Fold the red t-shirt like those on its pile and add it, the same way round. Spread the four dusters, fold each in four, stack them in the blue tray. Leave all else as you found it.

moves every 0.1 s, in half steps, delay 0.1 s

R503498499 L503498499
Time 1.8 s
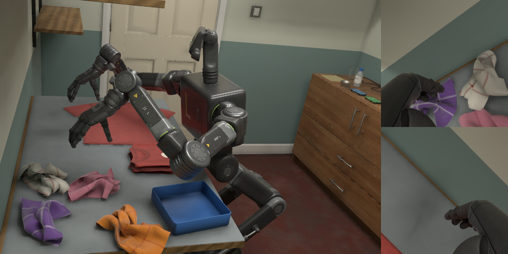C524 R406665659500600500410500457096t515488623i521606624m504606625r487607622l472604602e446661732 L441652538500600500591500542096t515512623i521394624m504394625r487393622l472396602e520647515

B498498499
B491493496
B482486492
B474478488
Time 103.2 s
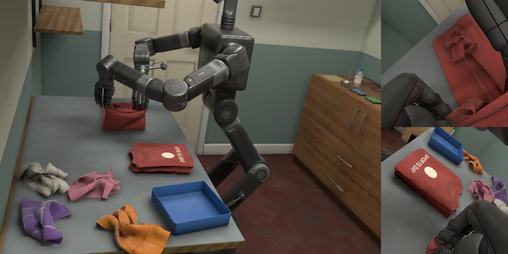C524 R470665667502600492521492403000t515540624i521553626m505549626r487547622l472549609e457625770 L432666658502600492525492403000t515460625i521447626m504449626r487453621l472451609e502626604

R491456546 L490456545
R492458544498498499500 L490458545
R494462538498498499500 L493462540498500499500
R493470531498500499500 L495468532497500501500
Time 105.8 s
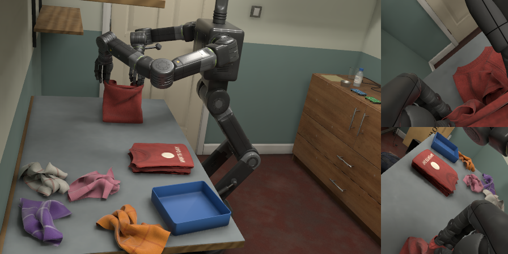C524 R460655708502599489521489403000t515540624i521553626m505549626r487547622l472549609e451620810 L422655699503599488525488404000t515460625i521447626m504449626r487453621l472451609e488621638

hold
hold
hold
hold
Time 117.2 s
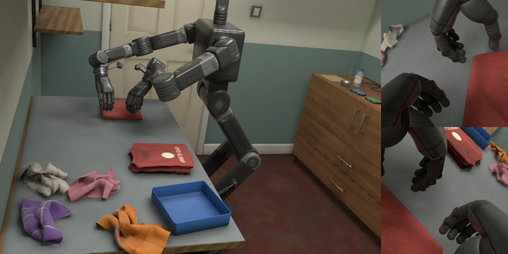C524 R426684690500600501551500414044t515517625i521576625m504576625r488577621l472579609e454626772 L458683694500600499557501582044t515483624i521423625m504424625r487423622l472421609e492631640

R512504484499498502500 L507506511500488500500e482486515
Le494496506
hold
hold
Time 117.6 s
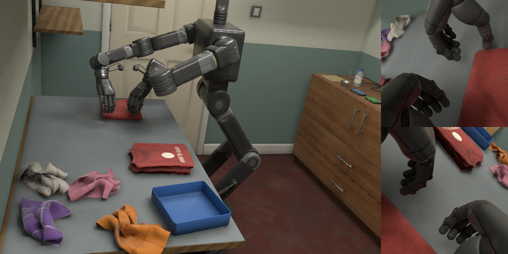C524 R427684688500600500552501415044t515517625i521576625m504576625r488577621l472579609e454626770 L458684695500600499552501585044t515483624i521423625m504424625r487423622l472421609e490629642

hold
hold
R501498503 L502498504
R500498507 L502498508
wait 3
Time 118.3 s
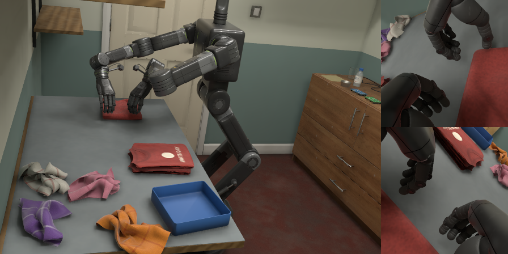C524 R427684689500600500552500415044t515517625i521576625m504576625r488577621l472579609e454626770 L458684696500600499552501585044t515483624i521423625m504424625r487423622l472421609e489630643

hold
R503504499502500501500 L501506498e498492496
R501512498 L501514498503502499500e498488496
R502520497503500502500 L501520498e499488495
R502522497505500503500 L501522498504502498500e500492496
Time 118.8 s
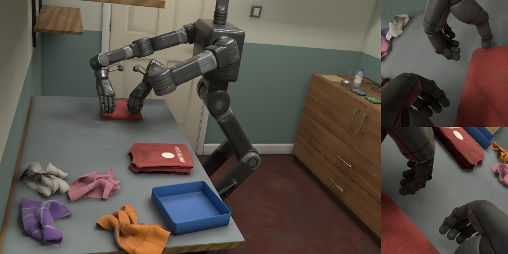C524 R427686688499600501552501415044t515517625i521576625m504576625r488577621l472579609e454627769 L458686696500600500553500585044t515483624i521423625m504424625r487423622l472421609e489628642

R505522496505500503500e503496483 L501522498e502498497
R505522496505502503500e502494485 L500522496504502498500
R502520497 L501520498
R503516499503500502500 L501516498
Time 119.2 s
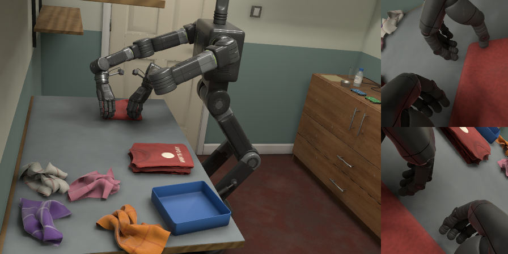C524 R427691687498600505552505415044t515517625i521576625m504576625r488577621l472579609e455626766 L458691695501600502554497584044t515483624i521423625m504424625r487423622l472421609e490628641

R503510499 L502510501
hold
hold
L502498501
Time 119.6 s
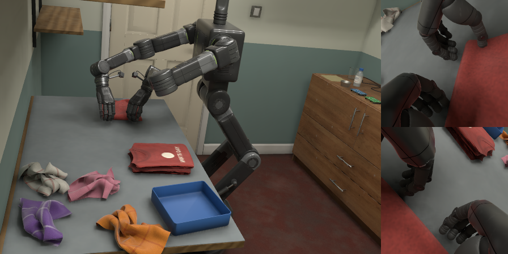C524 R427693687497600506552507415044t515517625i521576625m504576625r488577621l472579609e456627764 L458693695502600503554497584044t515483624i521423625m504424625r487423622l472421609e490629641

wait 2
R501498503 L502500501
R501502503 L502502501
R501504503 L502504501
R503506502 L502506501
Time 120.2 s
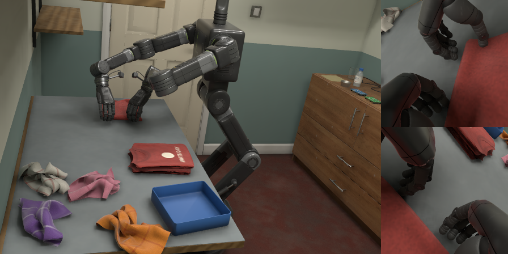C524 R427694687497600506552507415044t515517625i521576625m504576625r488577621l472579609e456627764 L458694695502600503554497584044t515483624i521423625m504424625r487423622l472421609e490629641

R502506501 L501506503
R501506503 L501504503t499500500
R501506503 L502504501
hold
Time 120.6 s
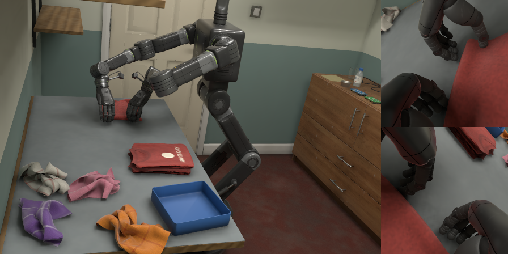C524 R427695687497600506552507415044t515517624i521576625m504576625r488577621l472579609e457628763 L458695695502600503554496584044t515482624i521423625m504424625r487423622l472421609e491630641

hold
R501504503t500501500 L502504501
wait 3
Lt500500501
hold
hold
R501504503t500505500i500495500m500495500r500496500l500495500 L503506502t500495500i500504500m500505500r500505500l501505500
R500504504 L504504505
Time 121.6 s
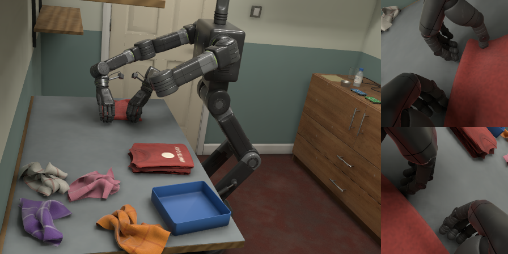C524 R427695687497600507552508415043t515518624i521575625m504575625r488576621l472578609e457628763 L458695695502600503554496584043t515482625i521424625m504424625r487424622l472422609e491630641

R500504507i500495500m500495500r500496500l500495500 L508504507t500494499i500504500m500505500r500505500l500505500
R499504509t500505500i500495500m500495500r500496500l500495500 L508504507t500494500i500504500m500505500r500505500l500505500
R498506508i500495500m500495500r500496500l500495500 L506504506i500504500m500505500r500505500l500505500
R498504508t500504500i500495500m500495500r500496500l500495500 L506504506t500496500i500504500m500505500r500505500l500505500
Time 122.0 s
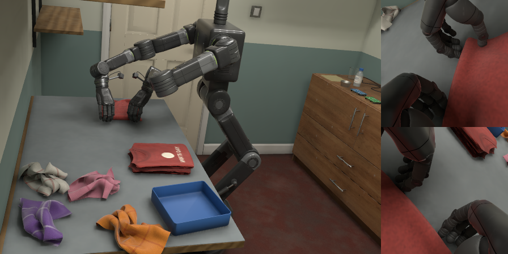C524 R426695688497600507552507415031t515522624i521568625m504568625r488571621l472571609e457628764 L459695696502600503554496584032t515477625i521429625m504432625r487431622l473429609e490630642

R498504508t500504500i500495500m500495500r500496500l500495500 L506506506t500495500i500504500m500505500r500505500l500505500
R497506510t500504500i500495500m500495500r500496500l500495500 L507506509t500495500i500504500m500505500r500505500l500505500
R497504510t500504500i500495500m500495500r500496500l500495500 L507504509i500504500m500505500r500505500l500505500
R497504510t500504500i500495500m500495500r500496500l500495500 L508504507t500496500i500505500m500505500r500505500l500505500
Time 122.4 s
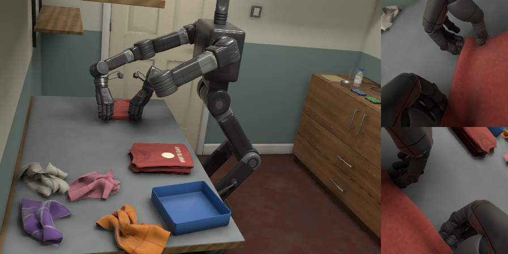C524 R426695689497600507552507415021t515527624i521563626m504562625r488566621l472565609e457628764 L460695697502600503554496584022t515472624i521433625m504437625r487437622l472435609e490631643

R497506510t500504500i500494500m500495500r500496500l500495500 L506506506t500496500i500505500m500505500r500505500l500505500
R497506510t500503500i500494500m500495500r500496500l500495500 L507506509t500496500i500506500m500505500r500505500l500505500
R498504511t499503500i500493499m500495500r500496500l500495500 L507504509t500496500i500506500m500506500r500505500l500505500
R498504511t499503500i500492499m500495500r500496500l501495500 L507504509t500496500i500507499m500506499r500506500l500505500
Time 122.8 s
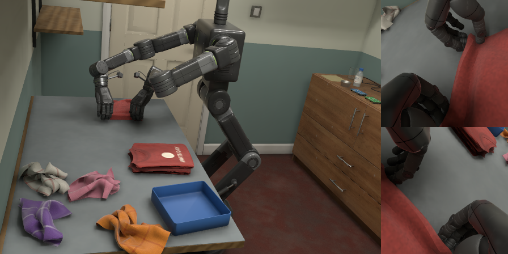C524 R425695690497600506552507415012t515531624i521559626m504557625r488561621l472559609e456628765 L460695698502600503554497584013t515467624i521437626m504443626r487443622l472441609e490631644

R497506510t500503501i500492499m500495500r500496500l501495500 L505506508t500496500i500508499m500506499r500506500l500505500
Rt500504501i499497499m500494500r500496500l500495500 L506506506t500496500i500508499m500506499r500506500l500505500
R498506508t500505500m500493499r500496500l500495500 Lt500496500i500508499m500506500r500506500l500506500
Rm500492498r500496500l500495500 Lt500495500i500503499m500506499l501505500
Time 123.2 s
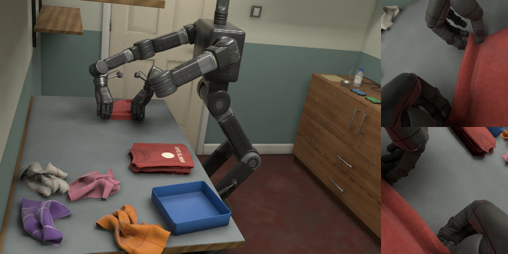C524 R425695690497600506552507415009t516532625i521558627m504554627r488556621l472553609e456628766 L461695699501600503554497584006t516464624i521440627m504447626r487450622l472447609e490632644

Rt501517495i499486496m501493496r500492500 Lt499495500m500506499
R498506508t503531487i499477492m502490494r500492500 Lt501485495i499512496m501506497
Rt505541478i498471488m502487492 Lt503470486i498522492m501510494
Rm501486492 L502504504t505460477i498527489m502514492
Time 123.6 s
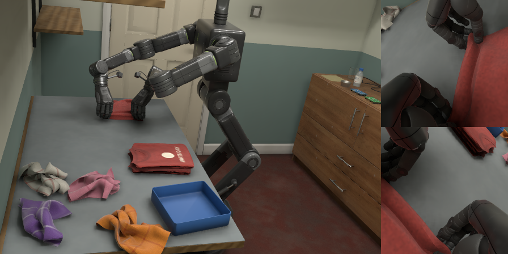C524 R425695691497600506552507415004t516536624i524556627m505554627r488547621l472549609e456628766 L461694699501600503554497584000t516461624i521443626m503449626r487453622l473451609e490632644

hold
Rm499484492 L505504503i500525488
Rt504537480i497472487 L505504503
Rt505538480
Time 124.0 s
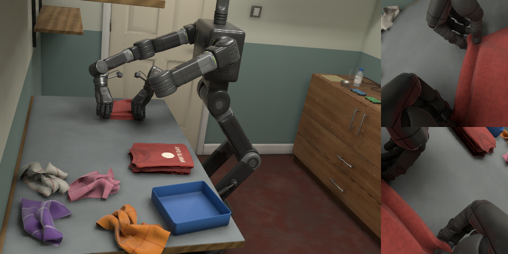C524 R425695691497600506552507415002t516538623i521557627m501553627r488547621l472549609e456628766 L461694699501600503554497584000t516459624i520444626m503451626r487453622l473451609e489632644

Ri497471486m504484492
Rt505539479
Ri497470486
R500504504 L504502505
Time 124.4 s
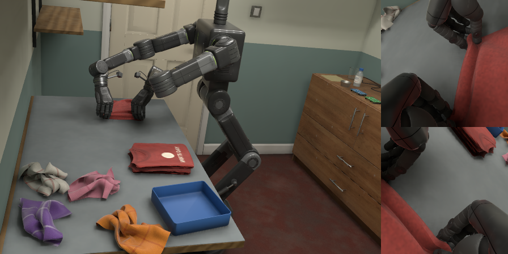C524 R425695691497600506552507415002t516538624i522556627m503553627r488547621l472549609e456628766 L461694699501600503554497584000t516459624i520444626m503451626r487453622l473451609e489632644

R499496509497502501500 L503496506502502497500
R496486514494502499500m502483491 L501488510502504497500
R494476518492502498500 L500478512498506499500e485474505
R495468520495504497500 L501470514496508502500e474458513
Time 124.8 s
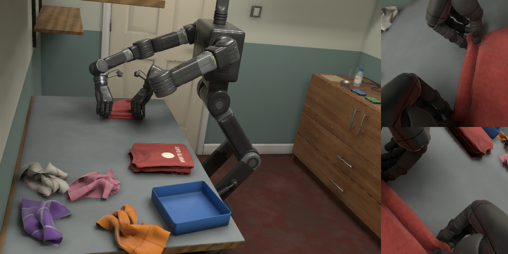C524 R424693692498600503551504414002t516538624i521556627m503553628r488547621l472549609e455628771 L460692700502600503555496583000t516458624i520444626m503453625r487453622l473451609e488630645

R494462522495504497500 L501464517496508502500i499525488e470448515
R492460521495504497500 L500462516496508502500e471448518
R491456523494506499500 L497458517495510504500e473444519
R490454524494506499500 L497456517494510503500e473440519
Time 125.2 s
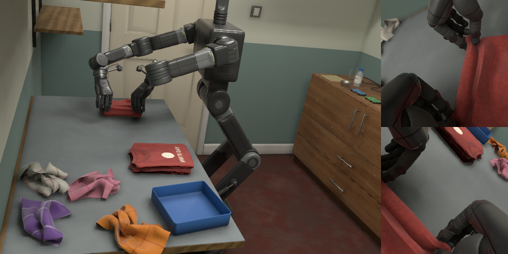C524 R423687696500600500549500413002t516538624i521556627m504553628r488547621l472549609e453627776 L460686702500600500559500580000t517458623i521444626m503454624r487453622l473451609e484622647

R489450526495508497500 L496454519494510503500e473434521
R488450528495508497500 L493454519496512502500e479438524
R488448532495508497500 L493450519495512504500e484448519
R487448534495508497500 L493450519495512504500
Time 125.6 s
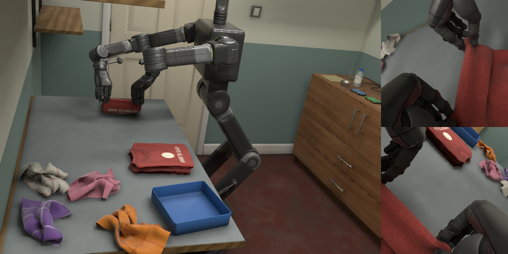C524 R421676702502600496544495410002t516538624i521556627m504554628r488547621l472549609e450623787 L458676706497600496566505575000t517458623i521443626m503455624r487453622l473451609e478607652

R487446534495508497500 L492450521495514504500
R487446534492510498500 L491450520496516502500
R486446536494510499500 L492448518495516504500e493446517
R486446536494510499500 L493448517495514504500e494430515
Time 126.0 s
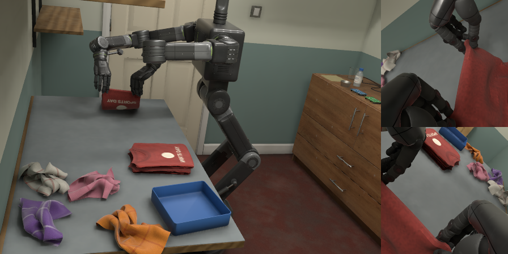C524 R419666708503600491538491408002t516538624i521556627m504554628r488547621l472549609e449621796 L455666710494600494573509567000t517457623i521443626m503455624r487453622l473451609e477599655

R488444532495510497500 L492448514497514505500e498438511
R489446531495512497500 L494450510498514503500
R489446526497514498500 L493450508498516503500
R488446523496514500500e498474531 L491448504496516502500
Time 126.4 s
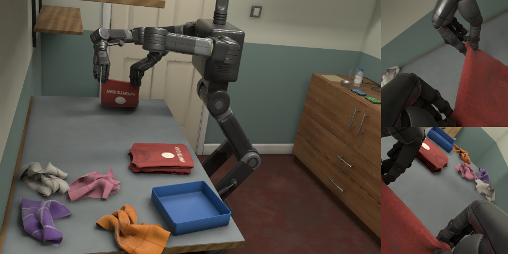C524 R417658714504599488531487406002t515538624i521556627m504554628r488547621l472549609e449618802 L454657712490599492579512561000t517457623i521443626m504455624r487453622l473451609e476590657

R488448521496514500500 L488452500498516503500
R486452520497514501500 L488454497499514502500
R487454518498514499500 L489458496499514502500
R488456516498514499500 L487458495499514502500
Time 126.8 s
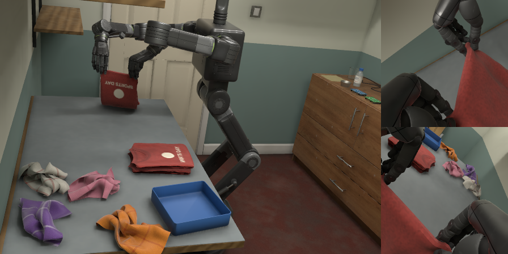C524 R414648718503599485523485404002t515538624i521556627m504554628r488547621l472549609e449614808 L451648713488599492584514552000t517457623i521443627m504456623r487453622l473451609e478584654

R489460514497514501500 L487462495498514503500
R491464511497512501500 L490466494499512502500
R492468509497512501500 L492470493501510503500
R493474508498510499500 L494476494501510503500
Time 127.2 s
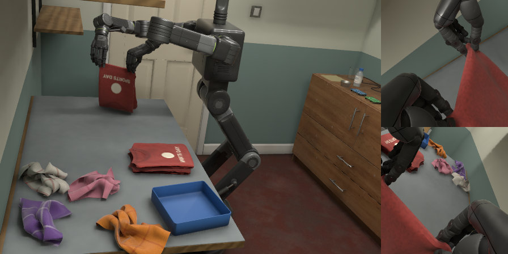C524 R411640721502599483513483402002t515538624i521556627m504554628r488547621l472549609e449611813 L448640712486599492589516543000t518457623i521443627m504456623r487453622l473451609e482579649

R495482504 L498486496
hold
hold
hold
